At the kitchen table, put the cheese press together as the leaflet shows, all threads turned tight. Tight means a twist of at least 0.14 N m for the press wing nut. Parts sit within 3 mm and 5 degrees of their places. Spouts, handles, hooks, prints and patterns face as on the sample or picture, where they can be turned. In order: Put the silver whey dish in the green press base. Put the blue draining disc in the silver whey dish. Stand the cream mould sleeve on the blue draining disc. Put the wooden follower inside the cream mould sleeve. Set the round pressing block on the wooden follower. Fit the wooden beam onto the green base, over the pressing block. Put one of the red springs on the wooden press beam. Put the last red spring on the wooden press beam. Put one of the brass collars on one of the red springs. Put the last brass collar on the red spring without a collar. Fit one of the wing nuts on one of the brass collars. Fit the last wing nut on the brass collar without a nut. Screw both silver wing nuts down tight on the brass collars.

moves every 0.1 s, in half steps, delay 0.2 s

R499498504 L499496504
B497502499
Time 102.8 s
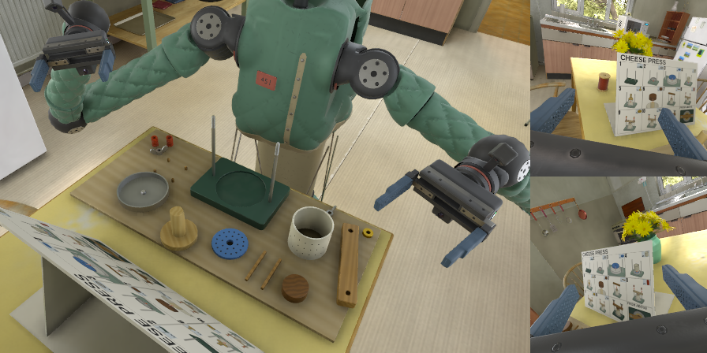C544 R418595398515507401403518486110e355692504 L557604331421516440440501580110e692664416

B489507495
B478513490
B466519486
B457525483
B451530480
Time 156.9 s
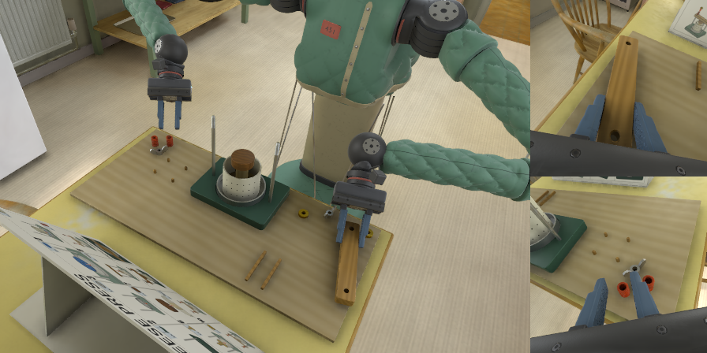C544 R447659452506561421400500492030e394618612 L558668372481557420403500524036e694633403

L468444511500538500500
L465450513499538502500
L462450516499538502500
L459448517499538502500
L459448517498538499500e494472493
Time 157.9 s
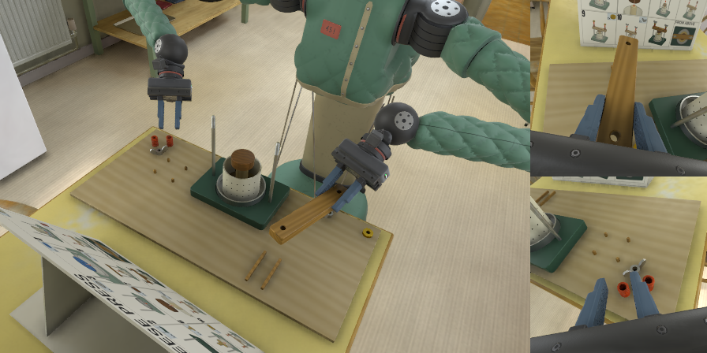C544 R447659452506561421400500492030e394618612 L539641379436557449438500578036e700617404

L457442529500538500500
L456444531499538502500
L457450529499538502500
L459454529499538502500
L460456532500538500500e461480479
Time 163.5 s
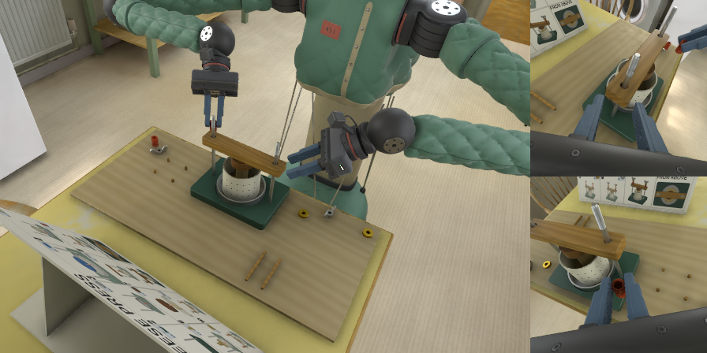C544 R480639432503561421400500496017e392626568 L522638398419558505507501600038e692615399

R573440436e531490371 L523536500500462500500
R571440435498500499500e538486375 L523536502501462498500
R571440431e541480379 L525534503501460498500
R567444431e547476385 L527534502500462500500
R565446430e549474392 L529534502498462499500
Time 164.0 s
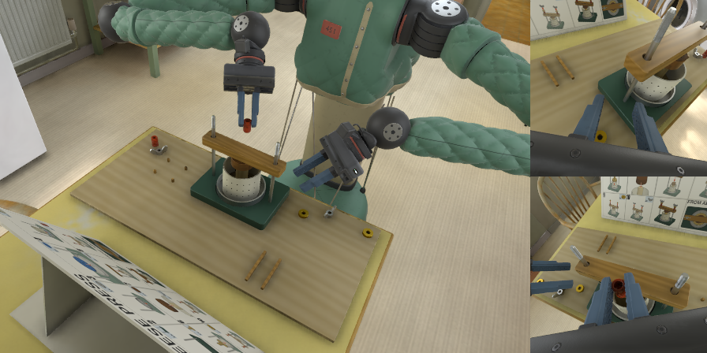C544 R500624414503561421400500496017e400623533 L529648398422559478473500596038e697618402

R557460440498502499500 L528534500499462497500
R542480456 L524534498501462498500
R524496475 L518534498500468500500e480532497
R508500490 L507532498500476500500e479526494
L500522500500486500500
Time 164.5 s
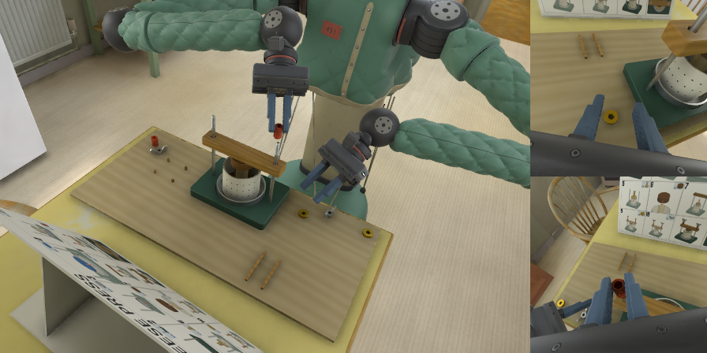C544 R514615399502560420400500497017e411617508 L536658397435560454442500582038e696627403

L499510502
L501500503498498499500
hold
hold
hold
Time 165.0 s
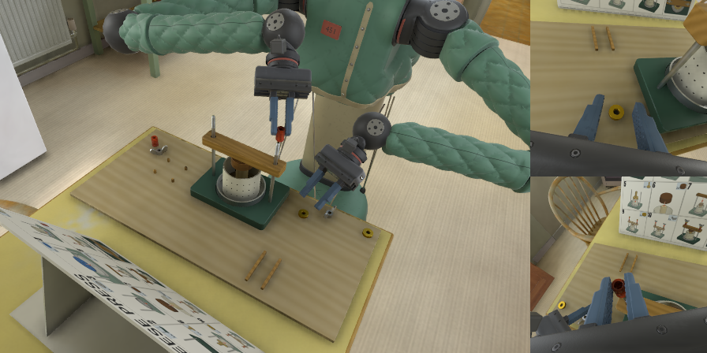C544 R515616398502560420400500497017e412618506 L536662396439560448435500576038e694631403

hold
R496496505 L497496503
R495496507
hold
R499498504
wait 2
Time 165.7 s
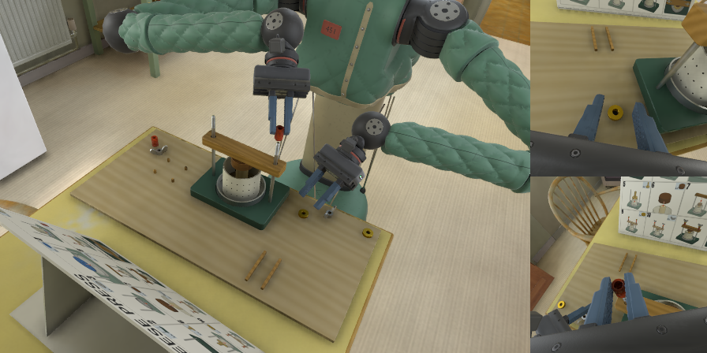C544 R514616398502560420400500497017e412618507 L536662396439560448435500576038e693631402

R499500502499502502500
R499506502
R499510502
R499514502502500501500
R499518502
R501526503500500500500
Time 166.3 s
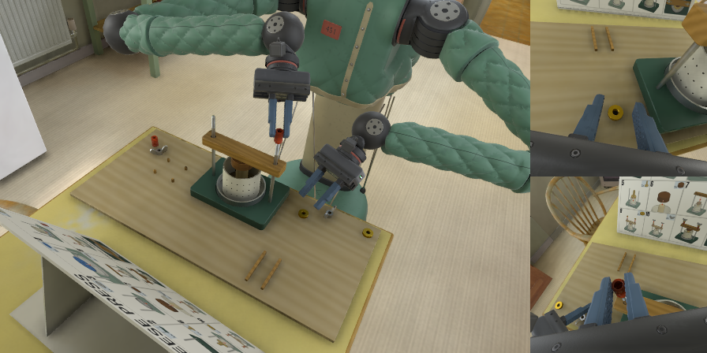C544 R514618398501560420400499498017e412619507 L536662396439560448435500576038e693631402

R500534504
R499540504
R499538504e496524511
R499534502
R499526502
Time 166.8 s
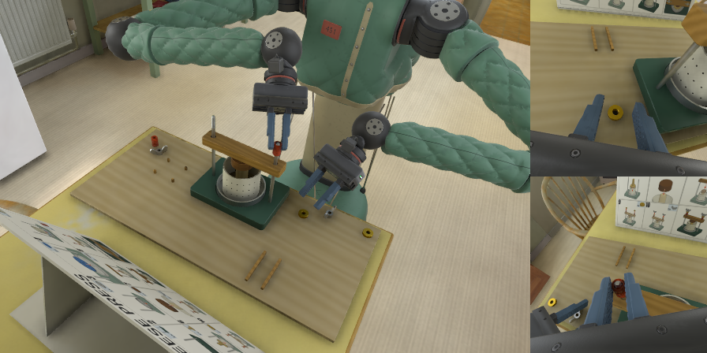C544 R514627398501561420400499498017e412624508 L536662396439560448435500576038e693631402

R499514502
R499504504
hold
hold
R499496502500500500512
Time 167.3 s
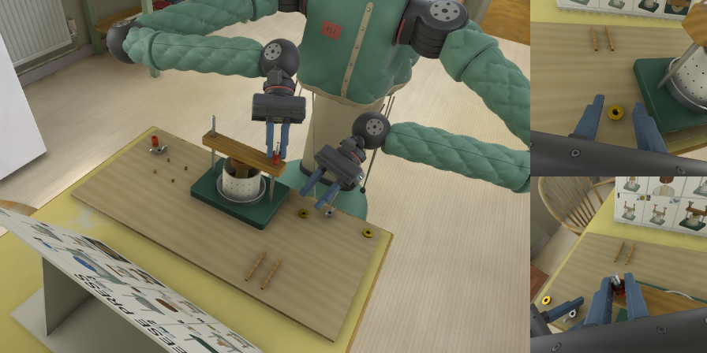C544 R514632398501561420400499498017e412627509 L536662396439560448435500576038e693631402

hold
hold
hold
hold
R500490513
R498478527
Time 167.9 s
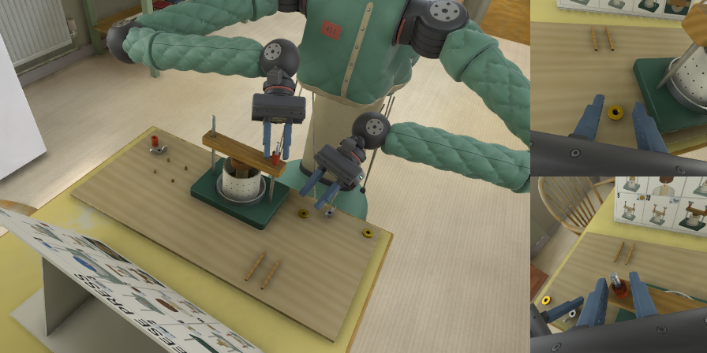C544 R514632398501561420400499498029e412627509 L536662396439560448435500576038e693631402

R484474548500504500500
R462482567500510500500
R438498579500514500500e459498574
R422512582498514499500e455508596
R415520577498514499500e455512607
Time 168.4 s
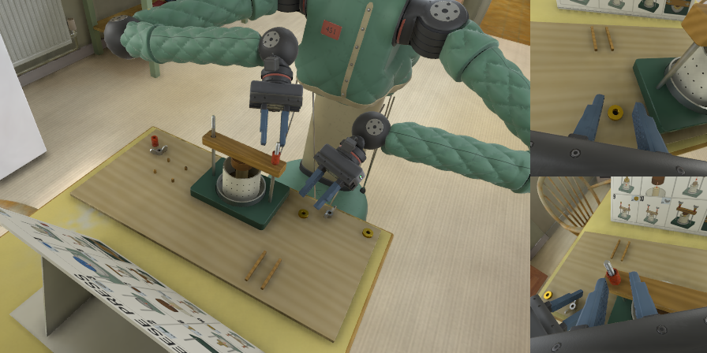C544 R511628406498561420400499501029e409625515 L536662396439560448435500576038e693631402

R413528572500514500500e461514609 L499498502
R413534566500512500500e466510613
R412536563500512500500
R410540562500512500500
R407542559500512500500
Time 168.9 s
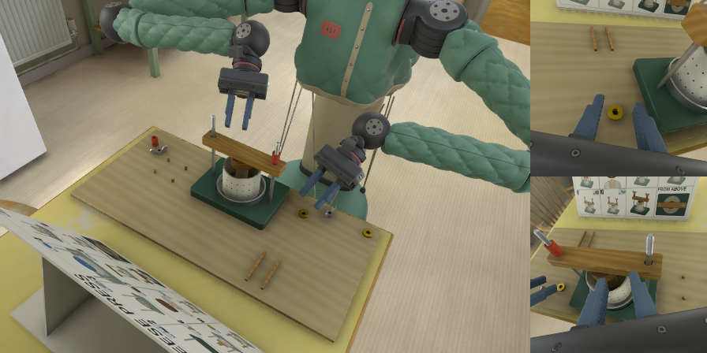C544 R489634425489560421401500514029e397627542 L536662396439560448435500576038e693631402

R408542553500512500500e482498621
R404542551500512500500e490490618
R404538551500512500500e495488616
R403536549500512500500e500488609
R404534545500514500500e502482597
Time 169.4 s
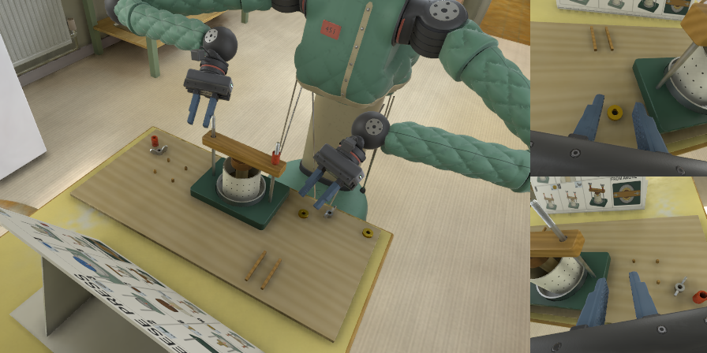C544 R465645440481560422403500524029e392627575 L536662397439560448435500576038e693631402

R405534543500514500500
R420532532500514500500
R446536518500512500500
R473526505
hold
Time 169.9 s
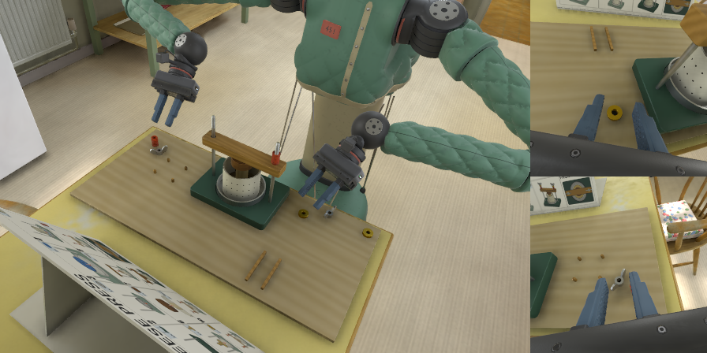C544 R440655451472560425406500535029e393623601 L536662397439560448435500576038e693631402

hold
hold
hold
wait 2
R505498498
hold
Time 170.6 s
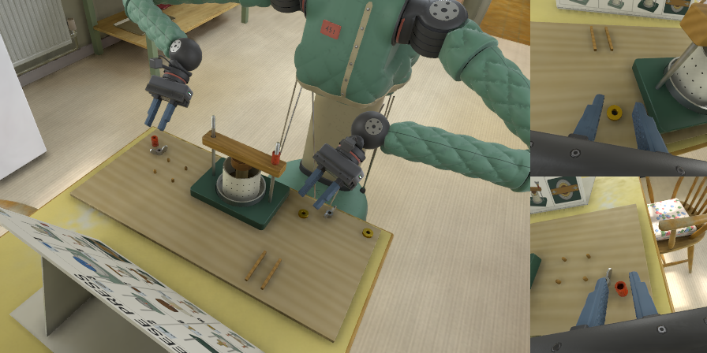C544 R437659452470560426407500538029e393623603 L536662397439560448435500576038e693631402

R504496500
hold
hold
R500508496
R497518490
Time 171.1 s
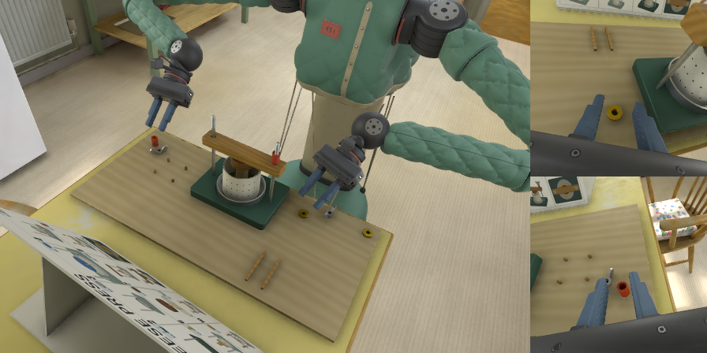C544 R437659451470560426407500538029e393624602 L536662397439560448435500576038e693631402

R496530488500502500500
R495534490
R498528495
R501518498
R502508501
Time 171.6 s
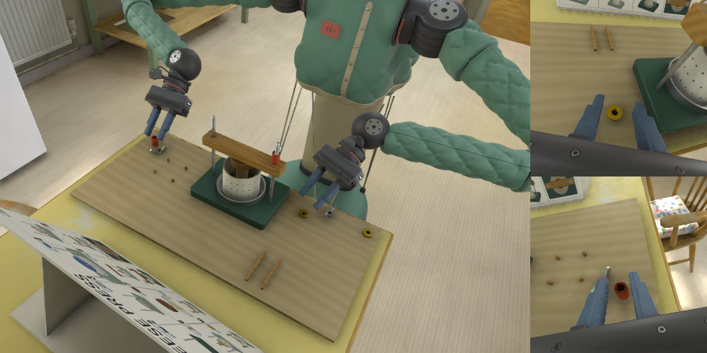C544 R436666448469560426408500539029e393627600 L536662397439560448435500576038e693631402

R502502501
hold
R502498501500500500483
hold
hold
hold
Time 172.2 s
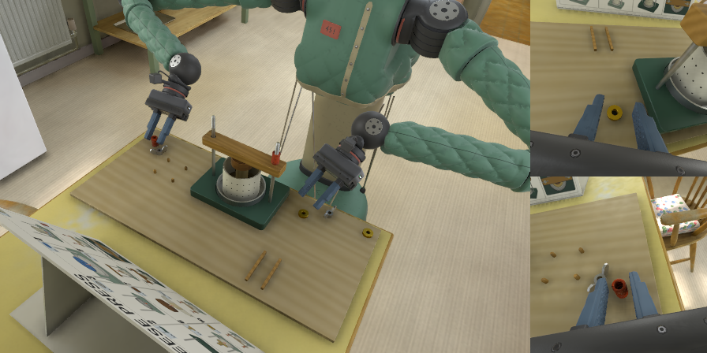C544 R436668448469560426408500539029e394628600 L536662397439560448435500576038e693631402

hold
R502496501499500502494
hold
hold
hold
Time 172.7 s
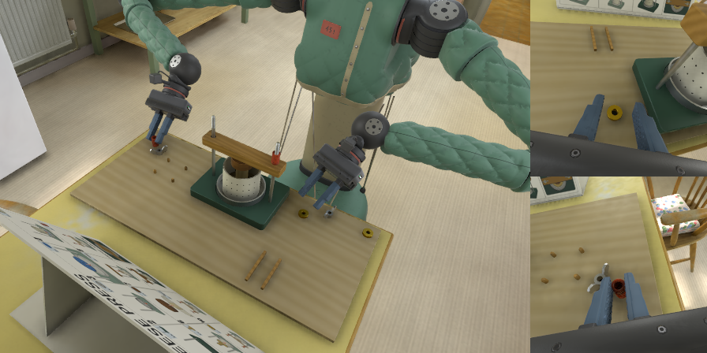C544 R436668448469560426408500539017e394628600 L536662397439560448435500576038e693631402

R501498503
hold
R499498504
hold
hold
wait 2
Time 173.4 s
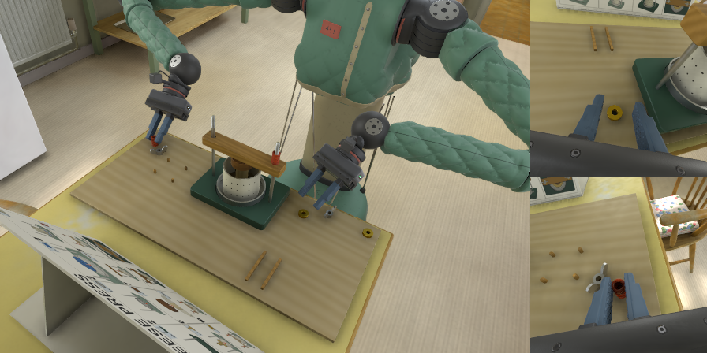C544 R436668449469559426408500539017e394628600 L536662397439560448435500576038e693631402

hold
hold
R504478500500498500500
R510456495e495488485
R525432486500496500500e492486469
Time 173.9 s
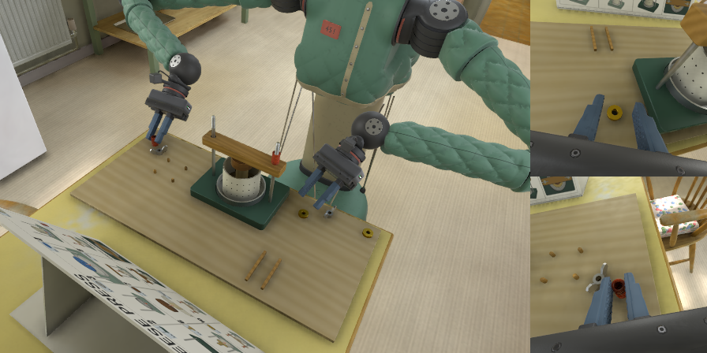C544 R436668449469559426408500539017e394628600 L536662397439560448435500576038e693631402

R540420474500492500500e491486450
R555414463500490500500
R563416457500490500500
R569420453500492500500
R570420451500492500500
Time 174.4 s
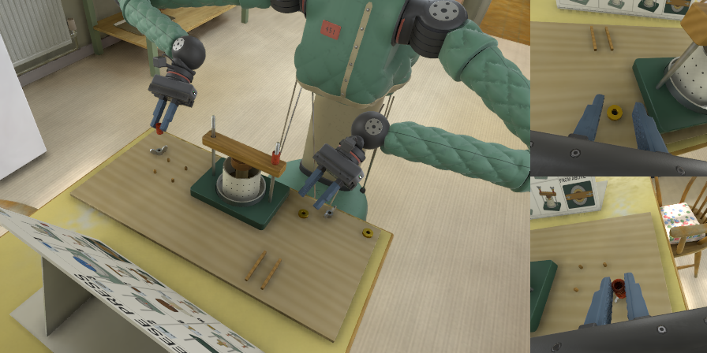C544 R443652443473560424406500534017e392624592 L536662397439560448435500576038e693631402

R567422453500490500500e501488400
R567422453498490499500e506480400
R568424455498490499500e511480397
R571424454500490500500e512480395
R566428454499490502500e516478399
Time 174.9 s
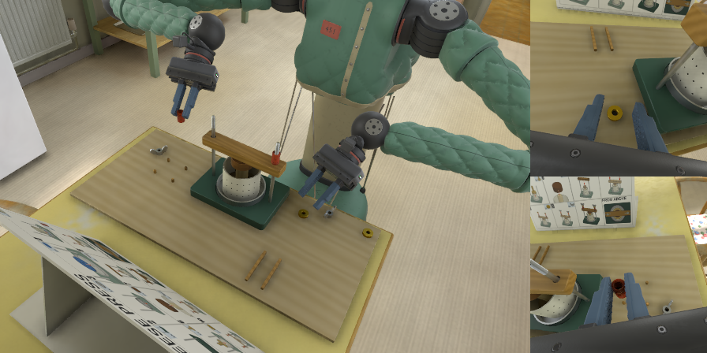C544 R460632431479560423403500526017e392622568 L536662397439560448435500576038e693631402

R566432454497490501500e519478405
R553456467498492499500
R539478476500492500500
R519494490
hold
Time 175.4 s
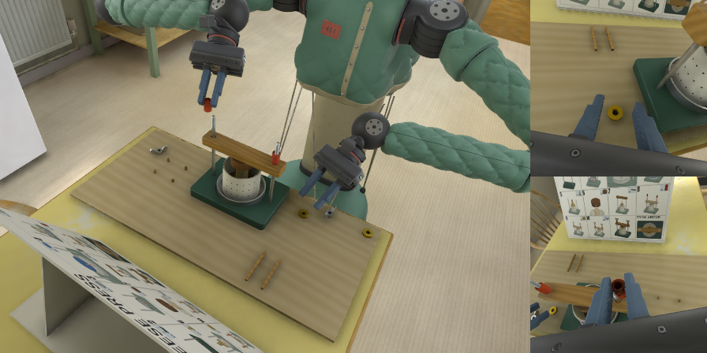C544 R477616419485559421402500518017e395616544 L536662396439560448435500576038e693631402

R499498502
hold
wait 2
R499504502 L494508498
R499510502498500499500 L491518495
R499514502 L489530494
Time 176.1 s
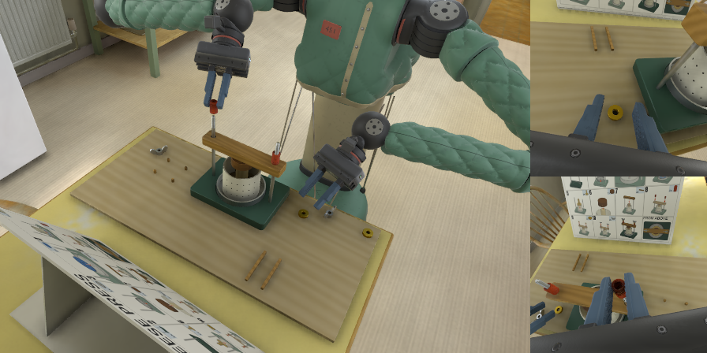C544 R479616417487559421401499516017e396616541 L536662396439560448435500576038e693631402

R499514502 L489534494
R501520503 L493528497
R501528503 L497516501
R501538503 L501508503
R501540503 L501504503500500500479
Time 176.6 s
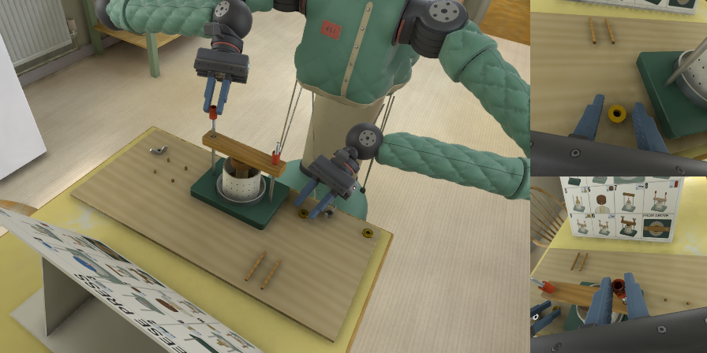C544 R479620417487559420401500516017e396619542 L534669395439560448435500576038e691635403

R500540504e502520507
R499532504
R499520502
R499510502
R499502502 L499496502500500500493
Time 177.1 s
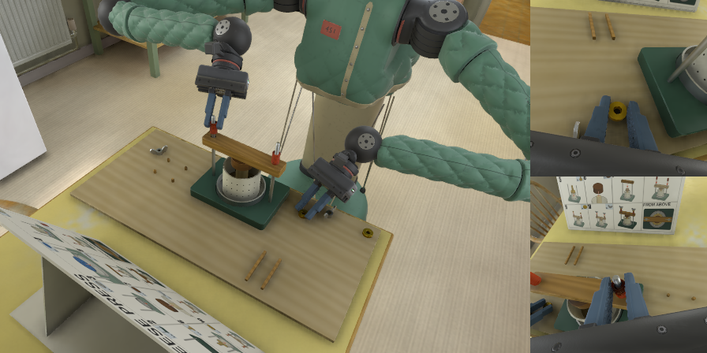C544 R479630417487559420401500516017e396624544 L534671395439560448435500576023e691636403

L499496502500500500504
hold
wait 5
L502496501
hold
hold
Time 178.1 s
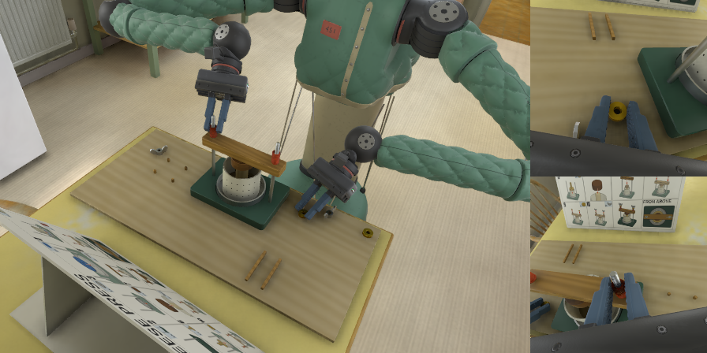C544 R479632417487559420401500516017e396625545 L534671395439560448435500576023e691636403

hold
R501498503500500500512
hold
hold
L501498503
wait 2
R500490511 L499486504e494492493
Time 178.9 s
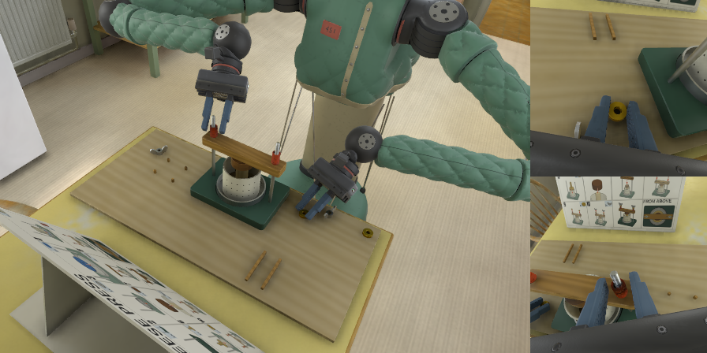C544 R479632417487559420401500516029e396625545 L534671395439560448435500576023e691636403

R503478525 L495470507e489484489
R496476539500508500500 L485450518500504500500
R480486548503522499500 L470434536500508500500
R462510550504532500507 L453430551500510500500
R444532545505538498500 L441434559500510500500e424490463
